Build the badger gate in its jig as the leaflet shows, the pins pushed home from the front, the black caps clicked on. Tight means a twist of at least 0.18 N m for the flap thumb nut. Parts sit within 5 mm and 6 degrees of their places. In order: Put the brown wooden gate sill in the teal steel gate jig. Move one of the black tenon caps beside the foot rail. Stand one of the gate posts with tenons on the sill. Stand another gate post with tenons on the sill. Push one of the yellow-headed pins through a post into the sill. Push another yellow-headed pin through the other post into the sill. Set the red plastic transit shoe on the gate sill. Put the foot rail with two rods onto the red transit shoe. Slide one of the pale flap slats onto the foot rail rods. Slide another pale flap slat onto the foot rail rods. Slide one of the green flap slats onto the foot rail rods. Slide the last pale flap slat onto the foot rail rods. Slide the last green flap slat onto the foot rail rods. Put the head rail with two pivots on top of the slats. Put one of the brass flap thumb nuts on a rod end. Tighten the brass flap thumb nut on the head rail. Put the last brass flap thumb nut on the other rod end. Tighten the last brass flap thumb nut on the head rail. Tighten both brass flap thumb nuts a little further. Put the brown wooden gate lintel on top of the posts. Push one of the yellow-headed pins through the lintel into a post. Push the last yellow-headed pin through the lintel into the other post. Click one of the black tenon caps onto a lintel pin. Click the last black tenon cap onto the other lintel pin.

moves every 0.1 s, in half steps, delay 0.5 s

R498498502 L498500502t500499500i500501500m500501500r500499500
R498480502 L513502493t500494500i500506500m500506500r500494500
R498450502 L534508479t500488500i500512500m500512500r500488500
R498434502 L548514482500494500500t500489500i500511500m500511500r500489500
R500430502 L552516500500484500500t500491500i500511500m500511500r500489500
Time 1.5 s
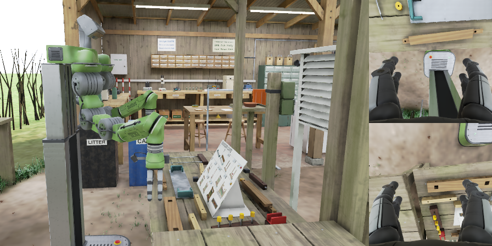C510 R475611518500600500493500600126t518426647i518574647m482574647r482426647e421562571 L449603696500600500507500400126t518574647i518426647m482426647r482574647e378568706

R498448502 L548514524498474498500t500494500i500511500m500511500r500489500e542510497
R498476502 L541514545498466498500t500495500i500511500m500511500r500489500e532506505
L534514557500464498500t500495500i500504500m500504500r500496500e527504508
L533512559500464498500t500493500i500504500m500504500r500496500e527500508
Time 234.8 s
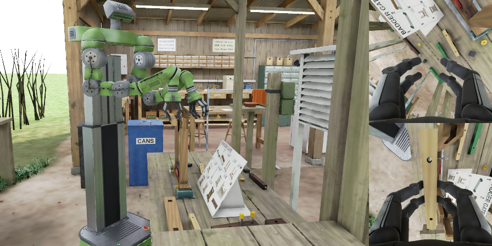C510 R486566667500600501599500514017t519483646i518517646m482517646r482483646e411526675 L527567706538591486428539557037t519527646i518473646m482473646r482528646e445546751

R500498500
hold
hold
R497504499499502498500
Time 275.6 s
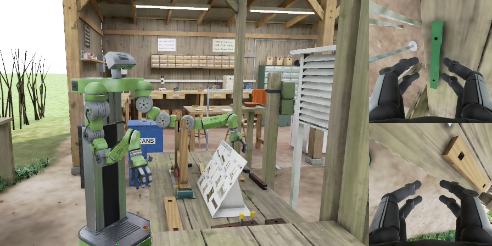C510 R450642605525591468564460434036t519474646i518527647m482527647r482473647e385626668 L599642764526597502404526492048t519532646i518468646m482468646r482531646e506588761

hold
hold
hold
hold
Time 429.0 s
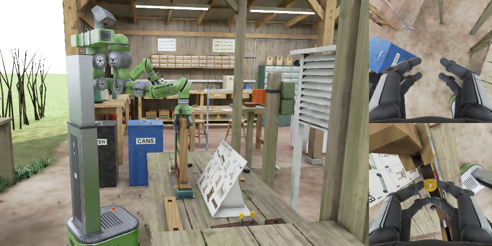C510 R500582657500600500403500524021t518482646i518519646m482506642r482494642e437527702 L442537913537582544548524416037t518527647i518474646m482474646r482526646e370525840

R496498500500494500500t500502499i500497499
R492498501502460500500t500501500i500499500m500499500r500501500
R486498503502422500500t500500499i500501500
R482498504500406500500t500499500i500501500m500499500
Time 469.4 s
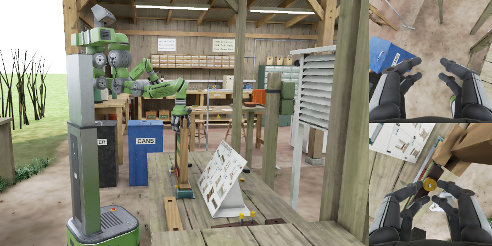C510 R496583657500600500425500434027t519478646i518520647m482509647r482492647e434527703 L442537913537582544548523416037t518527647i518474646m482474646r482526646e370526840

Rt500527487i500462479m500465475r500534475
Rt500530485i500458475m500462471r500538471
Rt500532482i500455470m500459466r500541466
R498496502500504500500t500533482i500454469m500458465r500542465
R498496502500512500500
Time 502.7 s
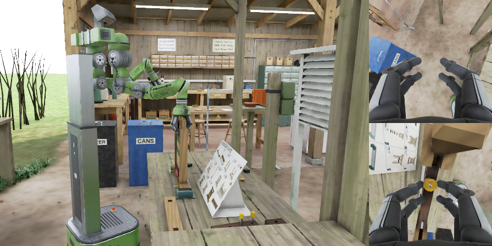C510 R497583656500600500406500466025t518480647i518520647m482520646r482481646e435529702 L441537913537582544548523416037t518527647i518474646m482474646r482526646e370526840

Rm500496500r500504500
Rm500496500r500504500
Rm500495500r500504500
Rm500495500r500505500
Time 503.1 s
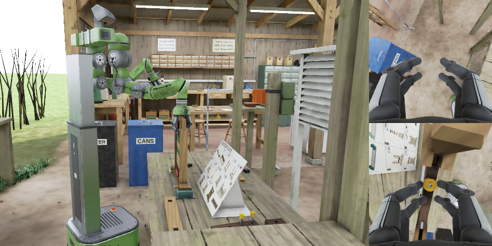C510 R497583656500600500406500466026t518478647i518521647m482515646r482485646e435529702 L442537913537582544548523416037t518527647i518474646m482474646r482526646e370526840

Rm500495500r500505500
Rt500501500i500498500m500499500r500501500
Rt500514495i500479492m500482490r500517490
Rt500527488i500462480m500466477r500533477
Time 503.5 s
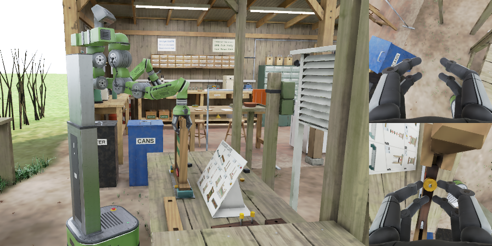C510 R497583656500600500406500466026t518478647i518521647m482510646r482490646e435529702 L442537913537582544548523416037t518527647i518474646m482474646r482526646e370526840

Rt500534481i500454468m500458465r500542465
hold
Rt501533481i500454468
Ri500454469m500459466
hold
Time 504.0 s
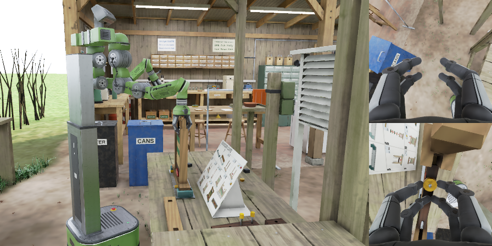C510 R497583656500600500406500466023t518480646i518519647m482506646r482494646e435529702 L442537913537582544548523416037t518527647i518474646m482474646r482526646e370526840

hold
hold
hold
hold
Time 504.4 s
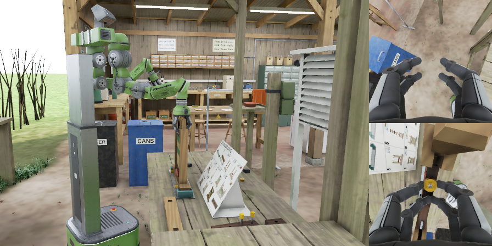C510 R497583656500600500406499465020t518482646i518518646m482504645r482495645e435529702 L442537913537582544548523416037t518527647i518474646m482474646r482526646e370526840

hold
R498496500500508500500
R500496500500518498500
R502496500500526498500
R502496500500530500500
R502496502500532500500
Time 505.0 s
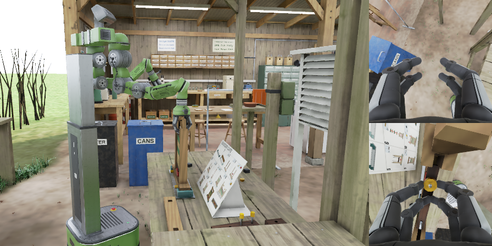C510 R497583656499600500406499465020t518482646i518518646m482504645r482495645e435529702 L442537913537582544548523416037t518527647i518474646m482474646r482526646e370526840

R501500506502532498500t499518489i500471479m500459466r500542466
R501496508500528498500t499519489r500541467
R499498508500520500500
R499498508500510500500t499494506i500507507m500500502r500498503
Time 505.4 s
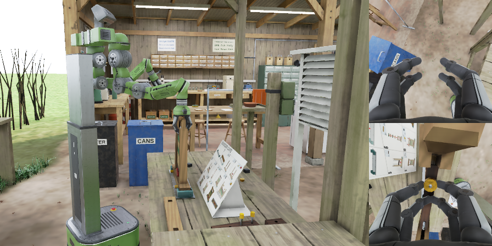C510 R497583656500600500403500476020t518482646i518518646m482504645r482495645e436530702 L441537913537582544548523416037t518527647i518474646m482474646r482526646e370526840

Rt499495505i500506507
Rt499498504i500505506m500501501
Rt499504498i500499500m500492496r500506497
Rt500518490i500482488m500474484r500524485
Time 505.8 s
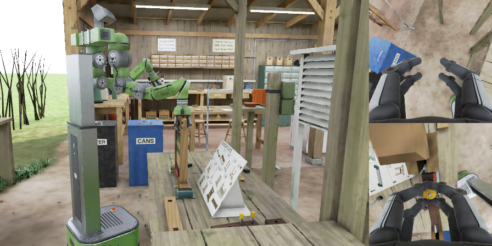C510 R498583655500600500400500499000t519494641i518501640m482504645r482498644e436530701 L442537912537582544548524416037t518527647i518474646m482474646r482526646e370526840

R496502504t500528481i500468474m500460468r500537470
R496502500t500529479i500466470m500456462r500542463 L496500502
R496500496t499529480i500465471m500455462
R495500494r500541464
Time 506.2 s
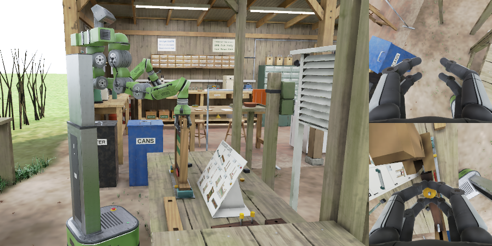C510 R499582656500600499400500503000t519489647i518501644m482506647r482497646e437530701 L441537913537582544548523416037t518527647i518474646m482474646r482526646e370526840

R495498492r500541465
R495496494
R496494496t499530480
hold
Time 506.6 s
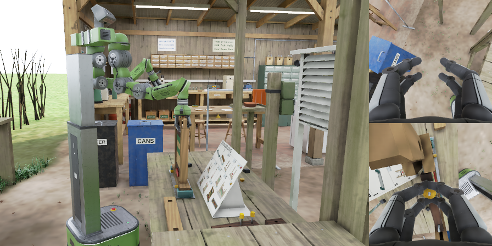C510 R499583655500600500400500503000t519492645i518499642m482505646r482498645e437530701 L441537913537582544548523416037t518527647i518474646m482474646r482526646e370526840

hold
Rt499529480i500466472m500456462
Rt499520488i500478484m500468476r500529479
Rt500500497i500504499m500496494r500500496
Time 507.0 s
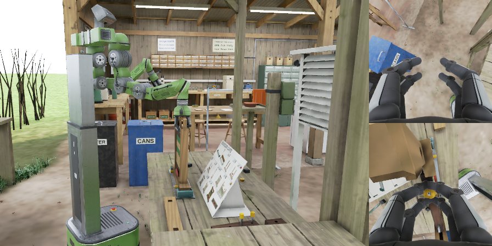C510 R498583654500600500400500503000t519492645i518498642m482504646r482499645e437530700 L441537913537582544548523416037t518527647i518474646m482474646r482526646e370526840

Rt500484501i500525504m500519499r500478501
Rt500483502i500528505m500522501r500475502
Rt499484503i500530505m500523502r500473503
Rt500494501i500517502m500511501r500487501
Ri500504500m500503500r500497500
Ri500497500m500499500r500502500
hold
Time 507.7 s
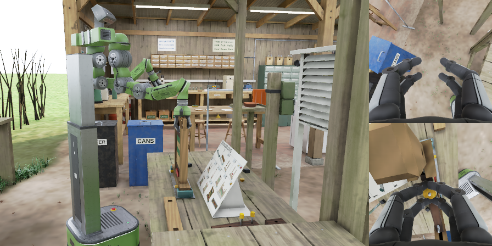C510 R498583653500600500400500503000t519488644i518503642m482507644r482496643e437530700 L442537913537582544548523416037t518527647i518474646m482474646r482526646e370526840

hold
hold
R496498500
hold
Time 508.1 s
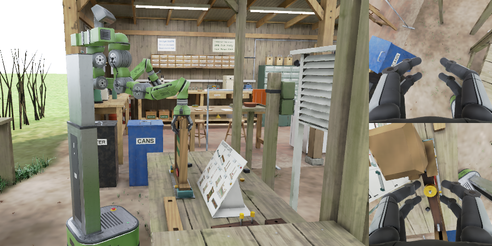C510 R498583654500600500400500503041t519474647i518530647m482528646r482472646e437530700 L441537913537582544548523416037t518527647i518474646m482474646r482526646e370526840

R496500500
hold
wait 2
R498492500
R496484500
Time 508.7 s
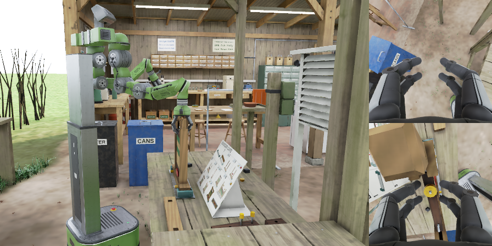C510 R498583654500600500400500503037t519474647i518526647m482527646r482474646e437530700 L441537913537582544548523416037t518527647i518474646m482474646r482526646e370526840

R496478500
R496474500
R498476500
R498482500
hold
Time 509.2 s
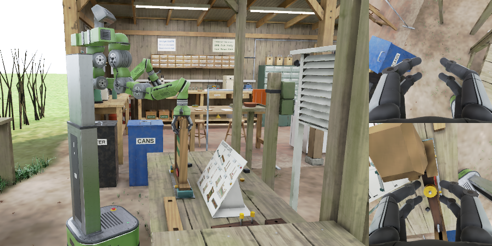C510 R498583654500600500400500503037t519474647i518526647m482527646r482474646e437530700 L441537913537582544548523416037t518527647i518474646m482474646r482526646e370526840

hold
R496498500
hold
Rt500502500i500498500m500498500r500502500
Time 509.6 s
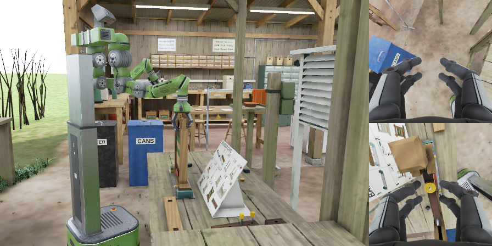C510 R498578653500600500400500503037t519474647i518526647m482527646r482474646e437528700 L441537913537582544548523416037t518527647i518474646m482474646r482526646e370526840

R497498506500494500500t500508498i500489497m500490498r500510498
R495500511500488500500t500502500i500499500m500499500r500501500
R494504515500482500500m500501501r500499501
R494506515500480500500
R495508513500484500500
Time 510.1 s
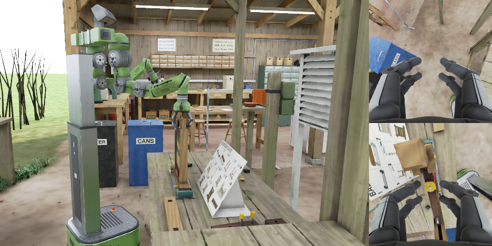C510 R498577654500600500400500503037t519474647i518526647m482527646r482474646e437527700 L441537913537582544548523416037t518527647i518474646m482474646r482526646e370526840

R497512506500490500500
R498514502
R496514502
R496512500
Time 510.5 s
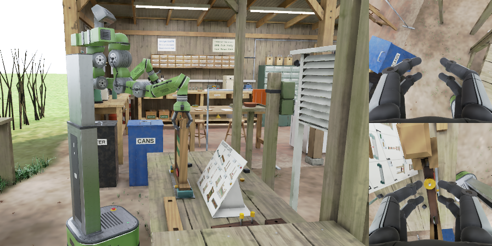C510 R498578656500600500400500493031t519477646i518523646m482524646r482477646e437528701 L441537913537582544548523416037t518527647i518474646m482474646r482526646e370526840

R496510500
hold
hold
R498498500
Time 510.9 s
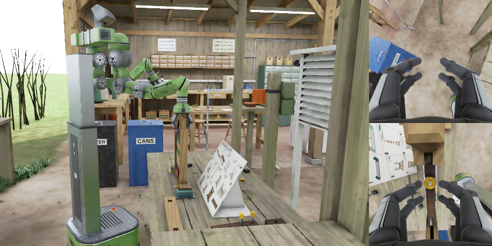C510 R498581657500600500401500486032t519476647i518524646m482525647r482476647e436529702 L441537913537582544548523416037t518527647i518474646m482474646r482526646e370526840

hold
R496498500500496498500
R494498499500478498500
R492498499500464500500
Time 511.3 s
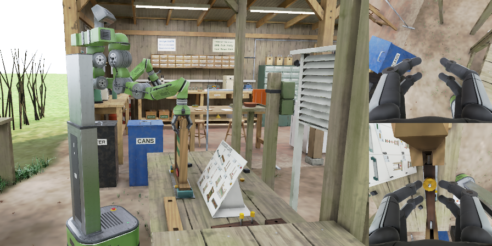C510 R497583657500600500401500486032t519476647i518524646m482525647r482476647e436530702 L441537913537582544548523416037t518527647i518474646m482474646r482526646e370526840

R492498499500474500500
R494498499500490500500
hold
hold
R498498502
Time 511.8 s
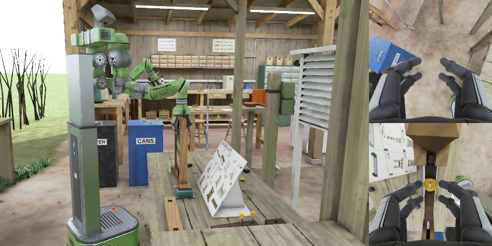C510 R497583657500600500403500476032t519476647i518524646m482525647r482476647e435530702 L441537913537582544548523416037t518527647i518474646m482474646r482526646e370526840

hold
hold
R498498500
hold
hold
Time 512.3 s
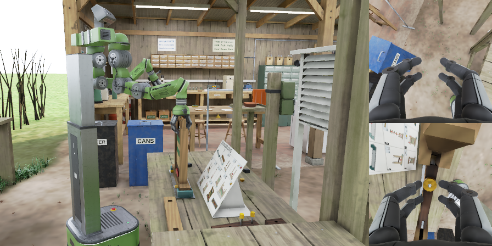C510 R497583657500600500405500468032t519476647i518524646m482525647r482476647e435530702 L441537913537582544548523416037t518527647i518474646m482474646r482526646e370526840

Rt500503500i500498500m500497500r500503500
Rt500505500i500495500m500495500r500505500
Rm500494500r500505500
Rt500505500i500495500m500494500r500505500
Rt499500500i500501500m500494500r500505500
Rm500494500r500505500
Rm500494500r500505500
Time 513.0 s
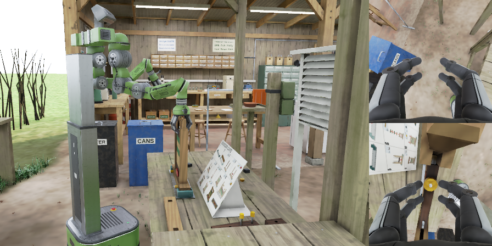C510 R497583657500600500405500468030t519478647i518524646m482523647r482477647e435530702 L441537913537582544548523416037t518527647i518474646m482474646r482526646e370526840

Ri500499500m500494500r500505500
Rm500494500r500506500
Rm500494500r500506500
Rm500494500r500506500
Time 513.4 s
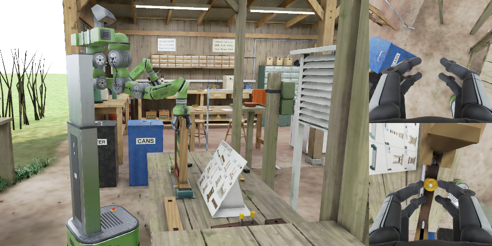C510 R497583657500600500405500468026t518480647i518522647m482516647r482483647e435530702 L441537913537582544548523416037t518527647i518474646m482474646r482526646e370526840

Rt501501500m500498500r500503500
Rt501514495i500480493m500482490r500518491
Rt500527487i500463481m500466476r500534476
Rt500535480i500454469m500457463r500542464
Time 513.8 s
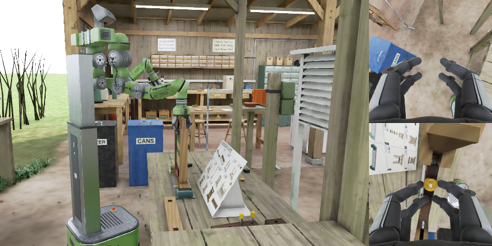C510 R497583657500600500405500468026t518479647i518522647m482509647r482490647e435530702 L441537913537582544548523416037t518527647i518474646m482474646r482526646e370526840

R496498500t500533480i500455470
Rt500533481i500454470m500458465r500541466
hold
hold
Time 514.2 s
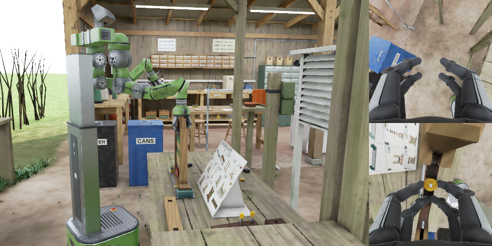C510 R497583657500600500405500468022t519481646i518520646m482505646r482494646e435530702 L441537913537582544548523416037t518527647i518474646m482474646r482526646e370526840

R498496500500508500500
R500496502500514500500
R500496502500522500500
R502496502500528500500
R502496502500530498500
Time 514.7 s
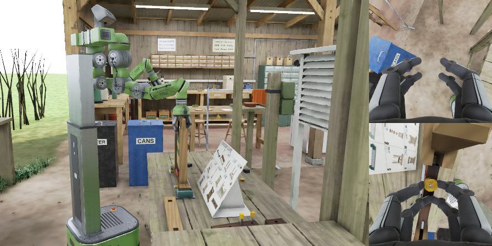C510 R497583657500600500405500467020t518483645i518519646m482504645r482495645e435530703 L441537913537582544548523416037t518527647i518474646m482474646r482526646e370526840

R502498502500530498500
R501502506502526500500
R499502512502518500500t500521487i500471479m500456464r500543465
R497500514500510500500i500472480
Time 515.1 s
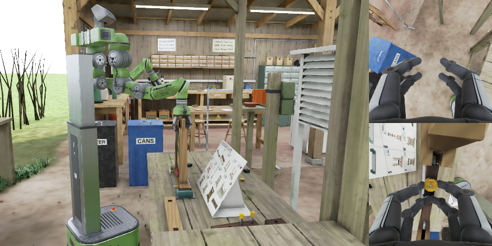C510 R497583657500600500403500477020t517483645i518519646m482504645r482495645e435530702 L442537913537582544548523416037t518527647i518474646m482474646r482526646e370526840

Rt500491506i500510507m500500502r500499502
Rt499495505i500507507r500500502
Rt499497504i500506506
Rt499497501i500502503m500498499
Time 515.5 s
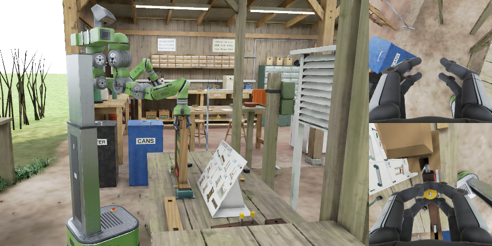C510 R498583656500600500400500498000t519495641i518502640m482504645r482495645e436530701 L442537912537582544548524416037t518527647i518474646m482474646r482526646e370526840

Rt500505498i500497499m500489495r500511495
R495506509t500519490i500480488m500471482r500530482
R496506504t500530482i500467474m500457467r500543467
R496504500t500530480i500464470m500454461r500546461
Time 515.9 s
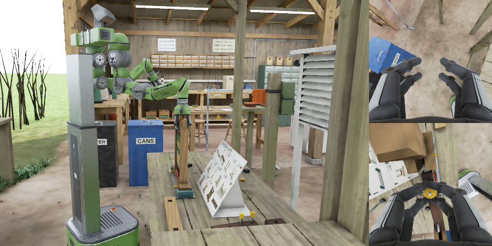C510 R499582656500600499400500502000t519490646i518503643m482506647r482493647e436531702 L442537913537582544548524416037t518527647i518474646m482474646r482526646e370526840

R496504496t499530480i500465471m500455462
R497502494t499529481i500466473m500457464r500544463
R497500494t499529480i500466472m500456462r500545462
hold
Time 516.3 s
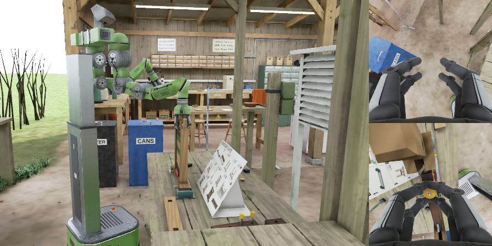C510 R498582656500600500400500502000t519492645i518500643m482505647r482495647e436531702 L441537913537582544548524416037t518527647i518474646m482474646r482526646e370526840

Rt499530479i500465471
R496496500t499526484i500470479m500461470r500540470
Rt499522487i500475483m500467476r500534476
Rt499523486i500474482m500465475r500535475
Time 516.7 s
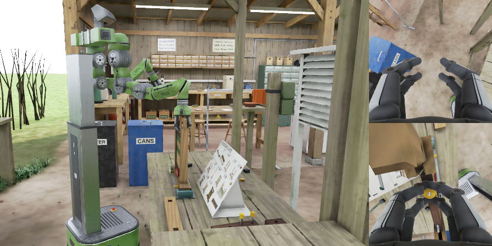C510 R498583654500600500400500502000t519492645i518500642m482504646r482495647e437530700 L441537913537582544548523416037t518527647i518474646m482474646r482526646e370526840

Rt499515491i500485490m500477484r500523484
Rt499497498i500507500m500501496r500498496
Rt499483501i500524504m500520500r500480500
Rt500482502i500527505m500522502r500477502
Rt500486502i500527505m500522502r500476503
Rt500495501i500514502m500510501r500489501
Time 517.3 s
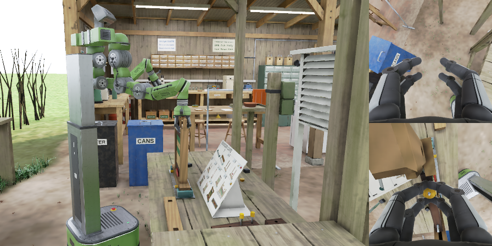C510 R498583654500600500400500502000t519491646i518500642m482504646r482497646e437530700 L441537913537582544548523416037t518527647i518474646m482474646r482526646e370526840

Rt500499500i500503500m500503500r500497500
Ri500497500m500499500r500501500
Rr500502500
Ri500498500
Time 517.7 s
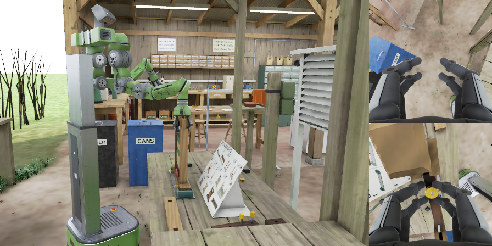C510 R498583654500600500400500502022t518478646i518517645m482518646r482483646e437530700 L442537913537582544548523416037t518527647i518474646m482474646r482526646e370526840

Rm500499500
hold
hold
R498492500
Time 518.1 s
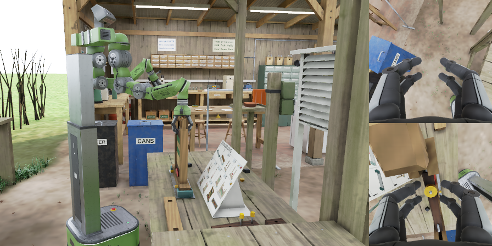C510 R498583654500600500400500502039t518474646i518528647m482527647r482473647e437530700 L441537913537582544548523416037t518527647i518474646m482474646r482526646e370526840

R498484500
R498478500
R496476500
R496476500
R496482500
R498488500
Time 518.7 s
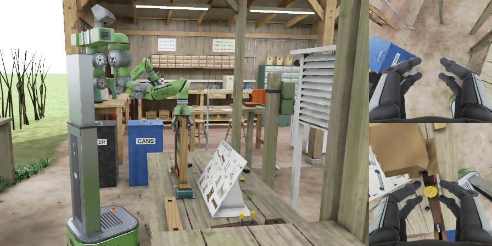C510 R498582654500600500400500502037t519474646i518526647m482526647r482474647e437530700 L441537913537582544548523416037t518527647i518474646m482474646r482526646e370526840

hold
hold
hold
R494500505500494500500t500502500i500495499m500496499r500504499
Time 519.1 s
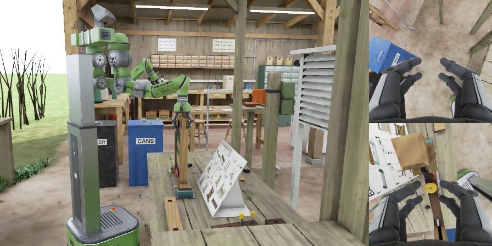C510 R498578654500600500400500502037t519474646i518526647m482526647r482474647e437528700 L441537913537582544548523416037t518527647i518474646m482474646r482526646e370526840

R493502511500488500500t500511497i500483495m500484495r500516495
R494504515500482500500t500503500i500494499m500494499r500505499
R492506517500480500500t500498501i500504501m500504501r500496501
R493510513500484500500r500492503
